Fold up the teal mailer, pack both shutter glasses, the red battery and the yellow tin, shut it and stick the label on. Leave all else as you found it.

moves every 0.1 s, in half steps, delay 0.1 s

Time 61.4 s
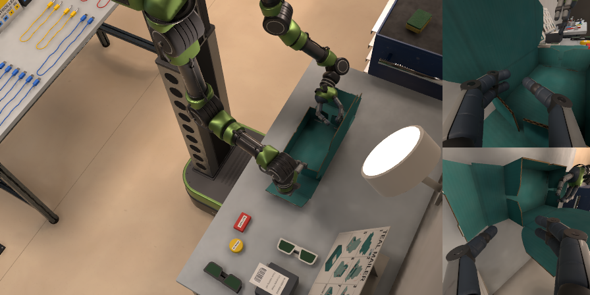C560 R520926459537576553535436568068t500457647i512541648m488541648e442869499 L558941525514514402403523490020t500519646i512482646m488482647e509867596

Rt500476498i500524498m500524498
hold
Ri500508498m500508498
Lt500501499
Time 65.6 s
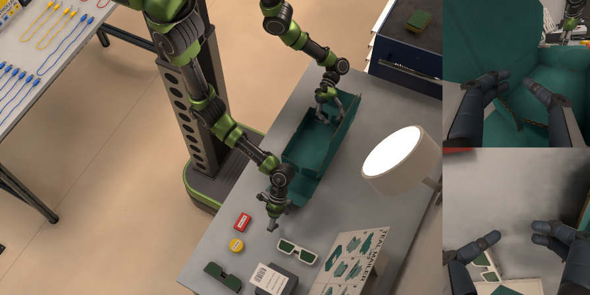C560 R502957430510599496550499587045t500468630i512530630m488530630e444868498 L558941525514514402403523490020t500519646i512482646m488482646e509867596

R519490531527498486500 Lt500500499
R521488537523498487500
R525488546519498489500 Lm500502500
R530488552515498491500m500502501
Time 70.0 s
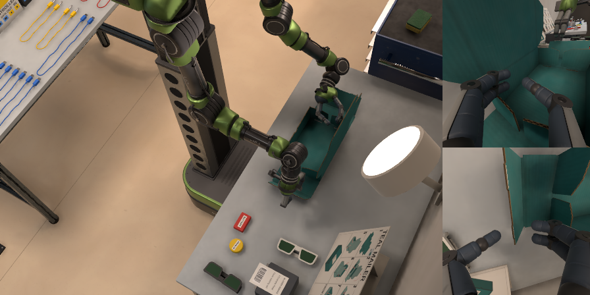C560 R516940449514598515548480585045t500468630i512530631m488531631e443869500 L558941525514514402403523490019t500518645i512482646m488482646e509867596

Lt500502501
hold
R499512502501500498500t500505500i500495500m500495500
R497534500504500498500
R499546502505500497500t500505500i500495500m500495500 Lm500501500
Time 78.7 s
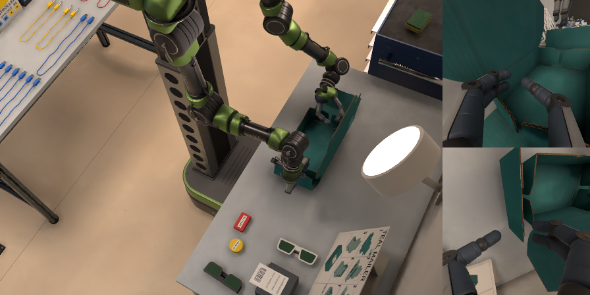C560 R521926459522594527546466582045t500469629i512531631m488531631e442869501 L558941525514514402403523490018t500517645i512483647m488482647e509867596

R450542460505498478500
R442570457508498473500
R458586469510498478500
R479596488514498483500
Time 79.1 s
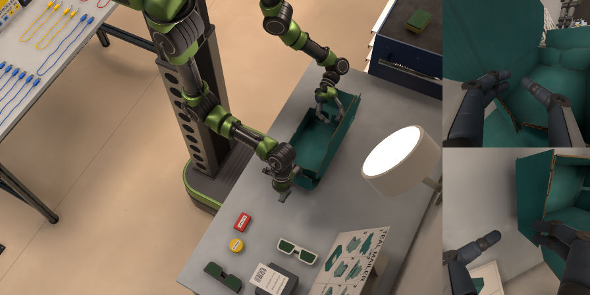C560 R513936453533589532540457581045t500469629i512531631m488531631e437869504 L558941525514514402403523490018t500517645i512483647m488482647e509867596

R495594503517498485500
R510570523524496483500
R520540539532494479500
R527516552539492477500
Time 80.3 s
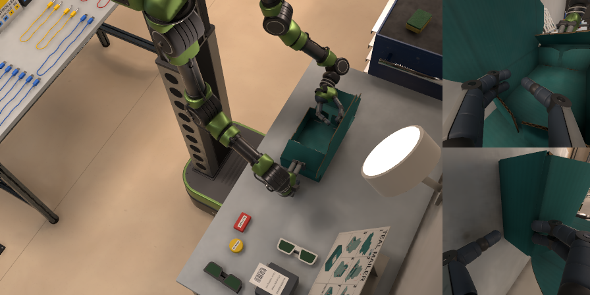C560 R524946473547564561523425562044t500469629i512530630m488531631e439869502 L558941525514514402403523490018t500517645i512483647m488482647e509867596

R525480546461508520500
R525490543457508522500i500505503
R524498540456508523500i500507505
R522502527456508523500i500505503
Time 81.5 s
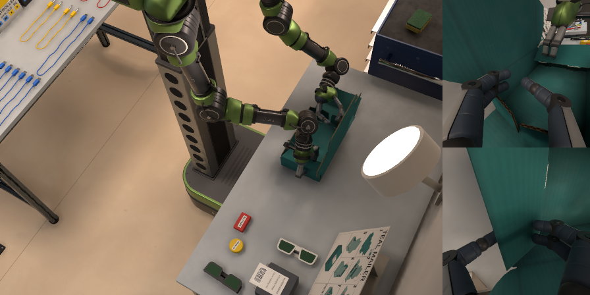C560 R531950479518598499549492587046t500469629i512533631m488531631e447868504 L558941525514514402403524490018t500517645i512483647m488481647e509867596

R490534484499500504500i500498500
hold
Ri500497499
hold
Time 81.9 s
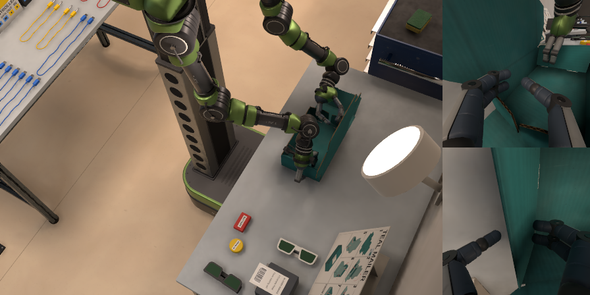C560 R530955477515599497550495587046t500469629i512532631m488531631e451868503 L558941525514514402403524490018t500517645i512483647m488481647e509867596

R497502500
hold
Ri500496500
R497502498501500498500t500505500i500499500m500495500 L494506501t500495498i500507498m500509498
R495504496504500498500i500499500 L496506502496496499500t500485494i500514495m500516495
R495504496505498497500t500505500i500501500m500499500 L499506502494492498500t500477488i500520491m500523491
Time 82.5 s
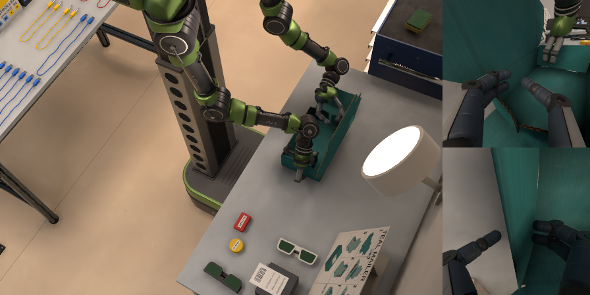C560 R530955477515599498550494587043t500471629i512532631m488530631e451868503 L558941525514513402403524490013t500515644i512486646m488483647e509867596

R495504496508498496500t500505500i500501500 L499508502494490498500t500479488i500518492m500522490
R495506496t500505500i500501500 L498508503496492499500t500487493i500512495m500519492
R495506496504500498500t500505500i500499500m500499500 Lt500493498i500510497m500513495
R495506496t500505500i500499500m500499500 Lt500495499i500508497m500511496
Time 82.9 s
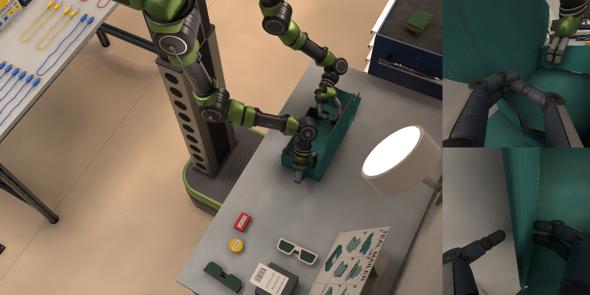C560 R530956476517599501549490587039t500476629i512533631m488531631e450868503 L559941525518511402404525485000t500499637i512497642m488494643e508867596

R497506498501500498500t500505500m500501500 Lt500496499i500507497m500510496
R497506498t500505500 Lt500498500i500505498m500509497
R497506498503500500500t500505500 Lt500500502i500503500m500506499
R497506498t500505500m500499500 Lt500502502i500501500m500505499
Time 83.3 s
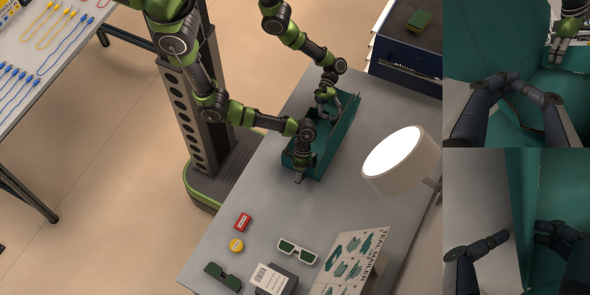C560 R530956476518598502549489587033t500483629i512534630m488533631e449868503 L559941526519511403405525484000t500500639i512497643m488493644e508868597

R497508498503500500500t500505500 Lt500503502i500500501m500503499
R497508498t500505500 L494508501t500504503i500498501m500502500
R495508496501500498500t500505500 Lt500505503i500497501m500501500
Rt500505500 Lt500506503i500497501m500501500
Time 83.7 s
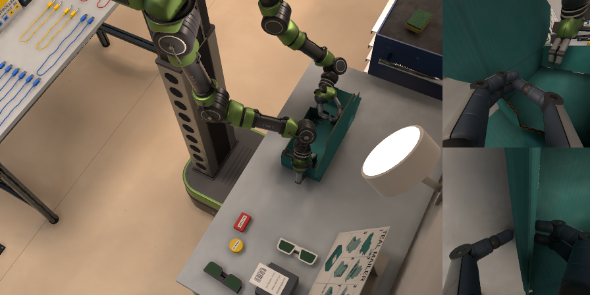C560 R530957476518598504549487586027t500489629i512534630m488533631e449868503 L559941526519511403404525484000t500503642i512495645m488491646e508868597

R495508496t500505500 Lt500505502i500497501m500501500
Rt500502498i500495499m500496499 Lt500504502i500497501m500501500
R495508496501498498500t500507493i500489497m500490497 Lt500503501
R497508498t500512489i500484495m500485495 Lm500501500
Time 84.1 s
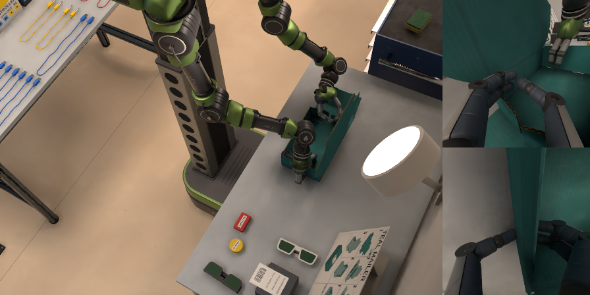C560 R529957476519598504549487586023t500493629i512533630m488533630e449868503 L559941526519512403404525484001t500508644i512492646m488490647e508868597

Rt500513489i500484495m500484495
R497502498500500500500t500512492i500486496 Lt500502501
Rt500510495i500488497m500489497 Lm500500499
Ri500489497m500489497
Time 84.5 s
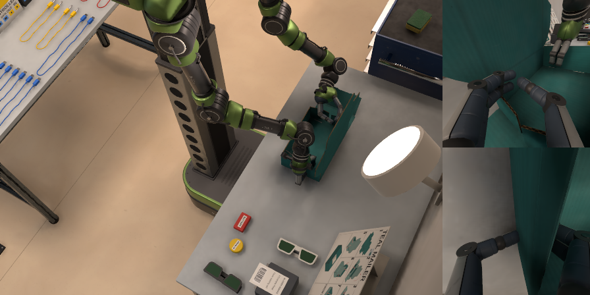C560 R529959475519598505548486586010t500498624i512526628m488525629e449868503 L559941526519512403404525484003t500510645i512491646m488490647e508868597

Rt500509496i500489497 Li500499500
R500498503501500498500t500509496
R498498503512498492500t500506498i500492497m500492497 Lm500500501
R498498503522496482500t500504500i500494498m500494498
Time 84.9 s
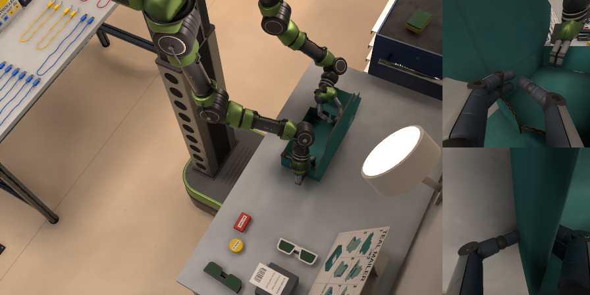C560 R529958475519598506548486586009t500498626i512525630m488524630e448868503 L559941526519512403404525484004t500511645i512490646m488489646e508868597

R493500505533494475500t500503500i500495498m500495498
R493502505534492473500t500502501 Lm500501500
R493506505526494480500t500501501i500495497m500496497
R496512505
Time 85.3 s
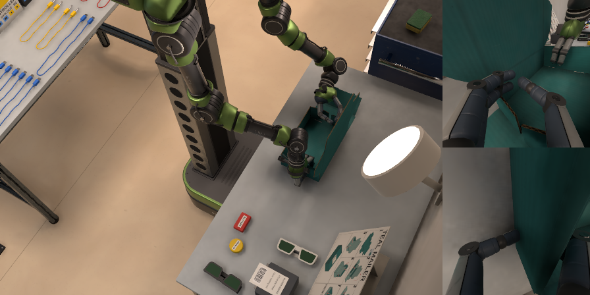C560 R528958476531592523542465584011t500498627i512526631m488526631e442869503 L559941526519512403404525484004t500511645i512490646m488489647e508868597

R498516503t500500502i500495497
R498520503
R496524505501500498500t500499502m500496498
R496526505
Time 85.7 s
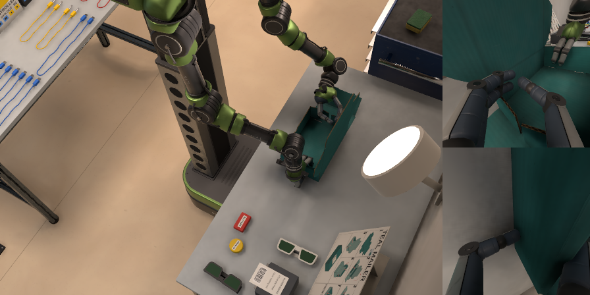C560 R529960476534590526540461583012t500497627i512527630m488526630e442869503 L559941526519512403404525484004t500511645i512490646m488489647e508867597

R495526503t500503499i500496500m500497500
hold
Rt500501500i500498501m500499501
R495524503m500499500
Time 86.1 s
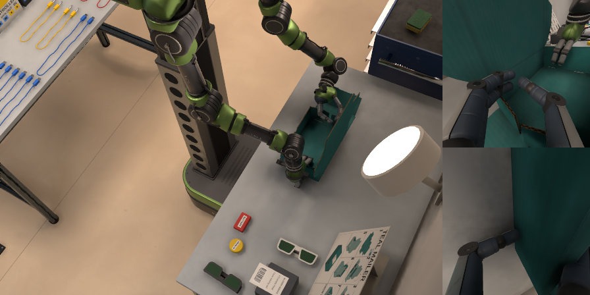C560 R529960476534590526541461582013t500497627i512528630m488526630e443869503 L559941526519511403404525484004t500511645i512490646m488489647e508867596

hold
hold
hold
R495526503
hold
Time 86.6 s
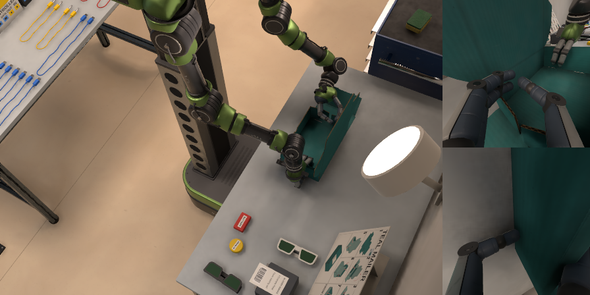C560 R529960476534590526541461582014t500497627i512529630m488527630e443869502 L559941526519512403404525484004t500511645i512490646m488489647e508867596

hold
R496528502t500500501
Ri500496500m500499500
hold
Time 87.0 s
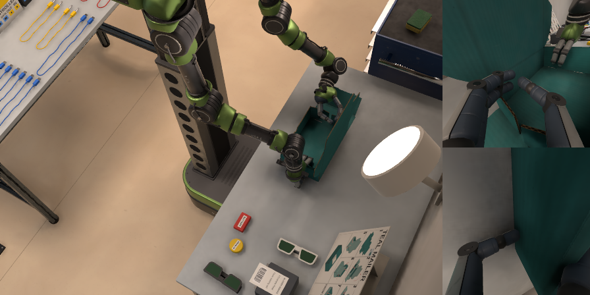C560 R529960476534590526541461582014t500497627i512529630m488527630e443869502 L559941526519512402404525484004t500511645i512490646m488489647e508867596

R495528503i500496500
hold
hold
hold
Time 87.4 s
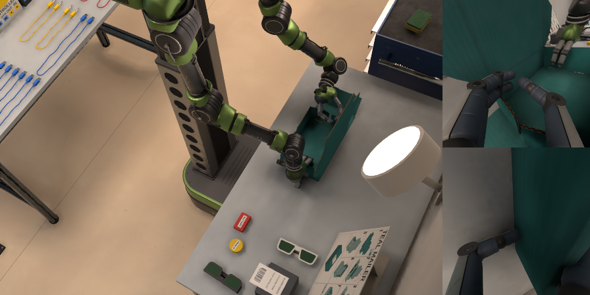C560 R529960476534591526541461582015t500497627i512530630m488527630e443869502 L559941526519512402404525484004t500511645i512490646m488489647e508867596

Rt500501500i500495499m500498499
R496526502
R496528502
Ri500495500m500498500
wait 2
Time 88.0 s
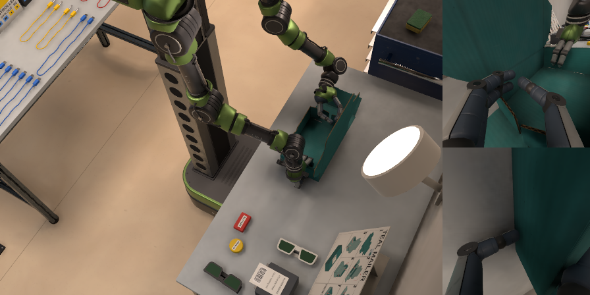C560 R529961476533591526541461582015t500496627i512530630m488527630e444869502 L559941526519511402404525484004t500511645i512490646m488489647e508867596

hold
hold
hold
hold
R495530503
hold
Rt500500501i500495500m500499500
hold
hold
Rt500501501m500498500
hold
hold
Rm500498499
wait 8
Rm500499500
hold
Rt500500501
hold
hold
R493522502t500501500
R492514504498500499500
R491506505497502500500m500498499
R489500507494502501500
hold
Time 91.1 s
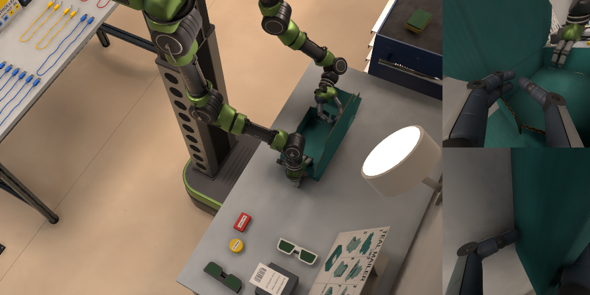C560 R528960476532591525543463582014t500496628i512527630m488526630e443869503 L559941526519512403404525484004t500511645i512490646m488489647e508868597

hold
R495502503
hold
hold
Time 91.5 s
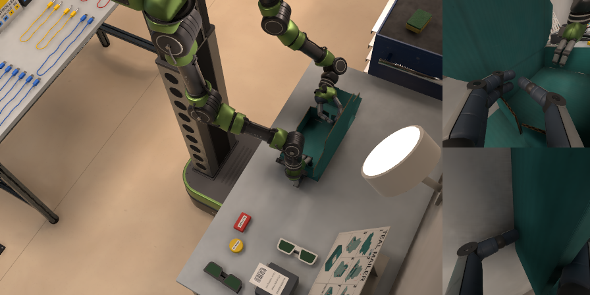C560 R528960477533592523543464583013t500496628i512526630m488526630e442869503 L559941526519512403404525484004t500511645i512490646m488489647e508868597

hold
hold
R495502503491502508500
R495502503481506518500
R495500503473508524500t500503498m500499500
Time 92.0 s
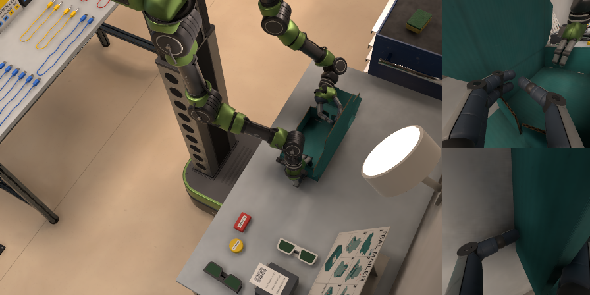C560 R527960477531593521544466583013t500496628i512526630m488526630e442869503 L559941526519512403404525484004t500511645i512490646m488489647e508868597

R498500503472508526500t500504498
R502498504i500498500m500498500
R504498508t500504498
R505498509500500500500t500505497i500497499m500497500
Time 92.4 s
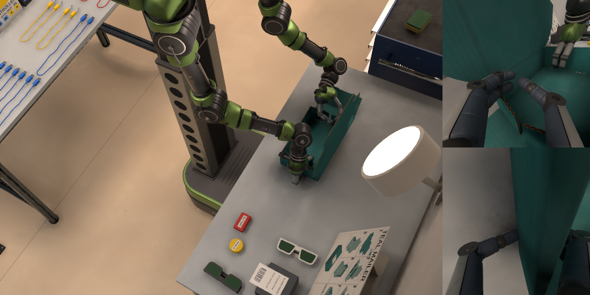C560 R527960477519598507551484585011t500497628i512525630m488525630e447868503 L559941526519512403404525484004t500511645i512490646m488489647e508868597

R507498511
R507498508504498498500t500506496i500497499m500497499
Rt500507496
R502498504501500498500t500507496i500497500m500497500
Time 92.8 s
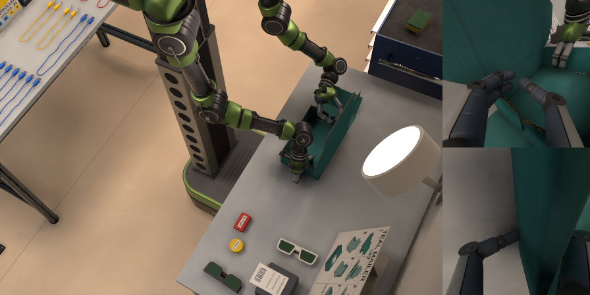C560 R527960477519598508550483585007t500498627i512523629m488522629e448868503 L559941525519512403404525484004t500511645i512490646m488489647e508868597

R502500504t500507496m500497500
Rt500507496i500496499m500496500
R502500504t500508495i500496499m500496499
Ri500495499m500495499
Rt500509494i500495498
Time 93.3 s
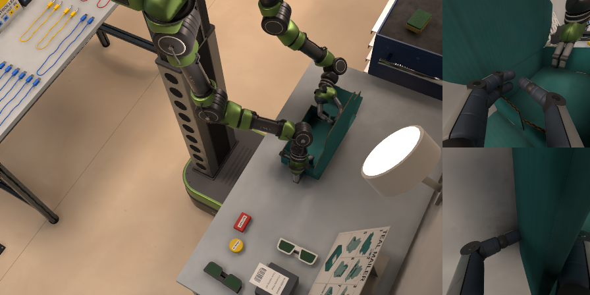C560 R527960478519598508550483585004t500500627i512521630m488521630e448868503 L559941525519512403404525484004t500511645i512490646m488488647e508868597

Rm500494498
Rt500510493i500494498
R502498504496500502500m500494498
R502500504491502505500t500511492
R500500503484502510500i500493497m500493497
R500500503481504511500t500511491
R502500501479504514500
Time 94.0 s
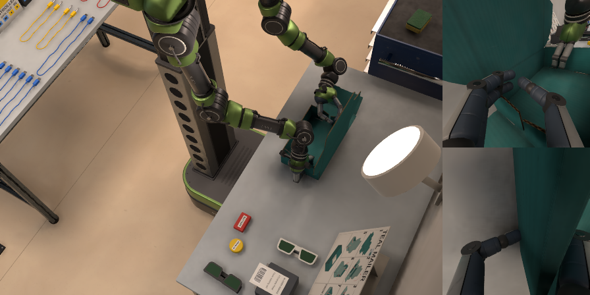C560 R527960477516599503552490585004t500500627i512521629m488521630e450868503 L559941525519512403404525484004t500511645i512490646m488488647e508868597

R502500501476504514500
R503502502475504516500t500512490i500492497m500491497
R503504502472504516500
R502504501476502514500t500513489i500491498
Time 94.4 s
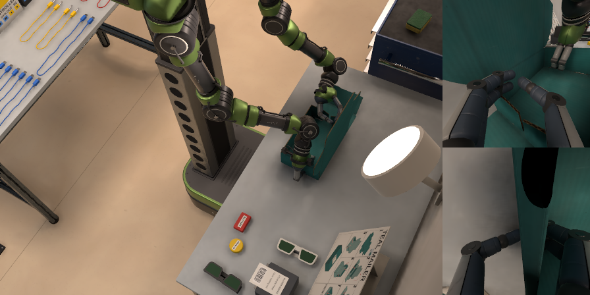C560 R527960477507599489554506584004t500500627i512521629m488521629e456867504 L559941526519512403404525484004t500511645i512490646m488488647e508868597

hold
R502506501t500515487i500491498m500491498
hold
hold
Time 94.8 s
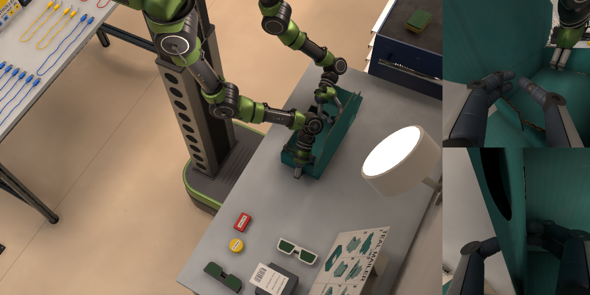C560 R527960477503598481554515583004t500499628i512521628m488521629e459866505 L559941526519511403404525484004t500511645i512490646m488488647e508868597

R502506501513500493500
R502504501525498484500t500512490i500494499m500494499
R500502503534496476500t500510492i500496500m500496500
R500498503537494473500t500509493i500497500m500497500
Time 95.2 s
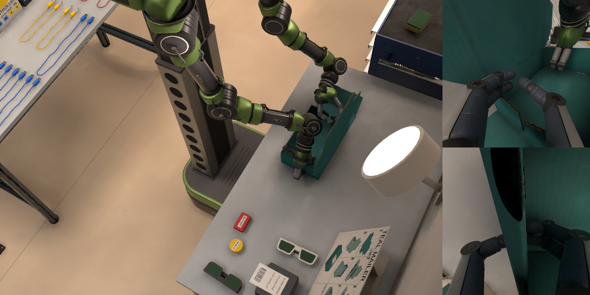C560 R527960477508599490554504584004t500500627i512521629m488521629e453867504 L559941526519512403404525484004t500511645i512490646m488488647e508868597

R500498503538492472500t500508494i500498500m500498500
R502498504538492469500t500507495m500498500
R502498504538492469500t500506496
R502500504535492469500
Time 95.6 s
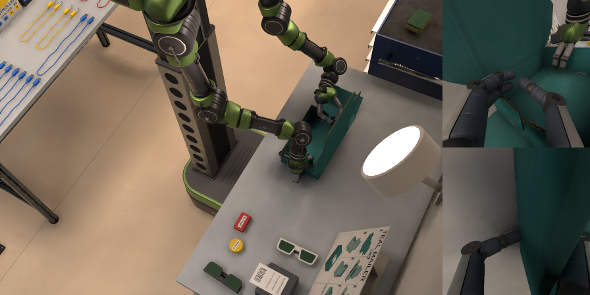C560 R527960478524596512549477584005t500500627i512522630m488522631e444869503 L559941525519512403404525484004t500511645i512490646m488488647e508868597

R502502504526494477500t500505496i500498499
R500508503m500499499
R502516501
R502520501
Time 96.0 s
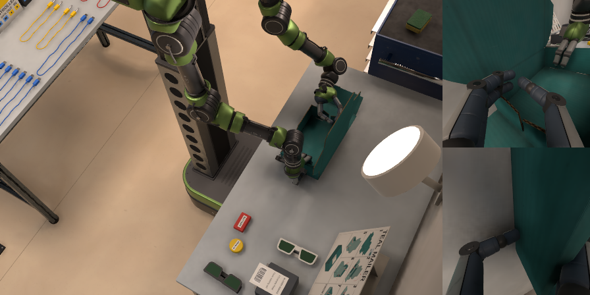C560 R527960479533591524544462582009t500497628i512524630m488522631e441869503 L559941526519511403404525484004t500511645i512490646m488488647e508867597

R500524503t500505498m500497498
R500528503t500504500i500496500m500498499
hold
hold
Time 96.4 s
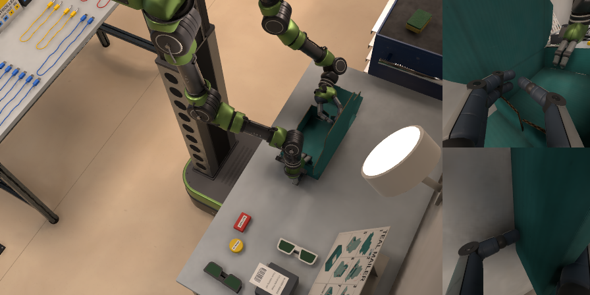C560 R528960479533591524544463582010t500497628i512526630m488523631e442869503 L559941526519511402404525484005t500511645i512490646m488488647e509867596

hold
hold
R499520502496500502500
R499512502488502508500
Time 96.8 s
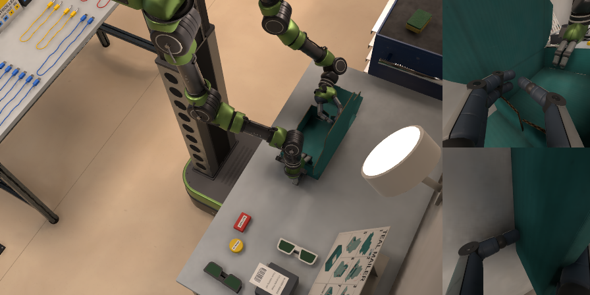C560 R528960479533591523544463582010t500497628i512526630m488523631e442869503 L559941526519511402404525484005t500511645i512490646m488488647e509867596

R500506503482504513500
R500500503480504512500
R502498504485502509500t500503499
hold
